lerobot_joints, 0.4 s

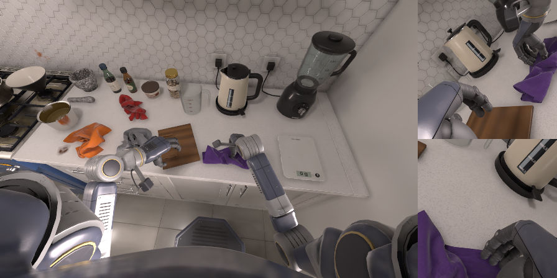R joints 17 9 -44 98 -5 -73 27, 457 -64 449, -8 6 -100, 100 4 -7, 31, tips 15 25 124, 21 71 125, 4 70 125, -12 72 122, -28 73 109. L joints -28 -24 42 131 48 -69 -38, 355 178 556, 22 -14 -96, -81 52 -26, 60, tips 15 -9 124, 24 -85 125, 7 -85 126, -10 -40 66, -22 -39 60. Torso joints 724. Base. Head 6 57. Camera 100 8 1095, 54 5 -84, 10 -100 0
{"right_j1.pos": 17.4, "right_j2.pos": 9.2, "right_j3.pos": -44.2, "right_j4.pos": 97.8, "right_j5.pos": -4.7, "right_j6.pos": -73.3, "right_j7.pos": 27.1, "right_grip.pos": 32, "right_thumb_x.pos": 14.8, "right_thumb_y.pos": 24.6, "right_thumb_z.pos": 124.2, "right_index_x.pos": 21.2, "right_index_y.pos": 70.8, "right_index_z.pos": 125.2, "right_middle_x.pos": 3.9, "right_middle_y.pos": 70.1, "right_middle_z.pos": 124.7, "right_ring_x.pos": -12.4, "right_ring_y.pos": 71.8, "right_ring_z.pos": 121.6, "right_little_x.pos": -27.8, "right_little_y.pos": 73.3, "right_little_z.pos": 109.3, "left_j1.pos": -27.8, "left_j2.pos": -24.4, "left_j3.pos": 41.6, "left_j4.pos": 130.6, "left_j5.pos": 48.4, "left_j6.pos": -68.7, "left_j7.pos": -37.8, "left_grip.pos": 63, "left_thumb_x.pos": 15.1, "left_thumb_y.pos": -9.3, "left_thumb_z.pos": 124.3, "left_index_x.pos": 23.5, "left_index_y.pos": -84.6, "left_index_z.pos": 125.3, "left_middle_x.pos": 6.6, "left_middle_y.pos": -85.0, "left_middle_z.pos": 125.5, "left_ring_x.pos": -10.1, "left_ring_y.pos": -39.9, "left_ring_z.pos": 65.7, "left_little_x.pos": -21.7, "left_little_y.pos": -39.1, "left_little_z.pos": 59.8, "t1.pos": 724.3, "forward.pos": 0.0, "left.pos": 0.0, "turn_left.pos": 0.0, "pan.pos": 5.6, "tilt.pos": 57.3}

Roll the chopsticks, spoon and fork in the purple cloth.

{"right_j1.pos": 17.0, "right_j2.pos": 9.7, "right_j3.pos": -44.1, "right_j4.pos": 98.5, "right_j5.pos": -4.6, "right_j6.pos": -74.7, "right_j7.pos": 27.7, "right_grip.pos": 32, "right_thumb_x.pos": 15.1, "right_thumb_y.pos": 26.3, "right_thumb_z.pos": 123.9, "right_index_x.pos": 21.2, "right_index_y.pos": 69.6, "right_index_z.pos": 125.4, "right_middle_x.pos": 3.9, "right_middle_y.pos": 71.0, "right_middle_z.pos": 125.9, "right_ring_x.pos": -12.4, "right_ring_y.pos": 67.5, "right_ring_z.pos": 121.7, "right_little_x.pos": -27.8, "right_little_y.pos": 69.5, "right_little_z.pos": 109.3, "left_j1.pos": -27.8, "left_j2.pos": -24.4, "left_j3.pos": 41.6, "left_j4.pos": 130.6, "left_j5.pos": 48.4, "left_j6.pos": -68.7, "left_j7.pos": -37.8, "left_grip.pos": 63, "left_thumb_x.pos": 15.1, "left_thumb_y.pos": -8.6, "left_thumb_z.pos": 124.3, "left_index_x.pos": 23.6, "left_index_y.pos": -84.4, "left_index_z.pos": 125.3, "left_middle_x.pos": 6.6, "left_middle_y.pos": -85.5, "left_middle_z.pos": 125.5, "left_ring_x.pos": -10.2, "left_ring_y.pos": -39.9, "left_ring_z.pos": 65.8, "left_little_x.pos": -20.8, "left_little_y.pos": -38.8, "left_little_z.pos": 59.2, "t1.pos": 724.2, "forward.pos": -0.1, "left.pos": 0.0, "turn_left.pos": 0.0, "pan.pos": 5.6, "tilt.pos": 57.3}
